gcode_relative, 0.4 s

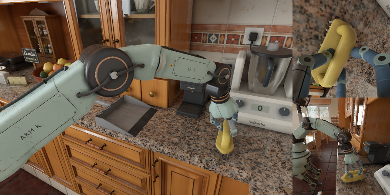R 609 -428 976, 27 -27 -92, 0 -96 28, 36, tips 0 -20 150, 23 14 146, -26 15 147. Camera -37 -436 1418, 77 43 -46, 47 -88 -4

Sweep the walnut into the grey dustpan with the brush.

G91 G1 X4.0 Y-1.6 Z7.8 A-0.5 B0.2 C0.5 S33.6
M100 (thumb) 0.0 4.4 -1.3
M100 (index) 8.4 1.7 0.4
M100 (middle) -0.4 -1.3 -0.9
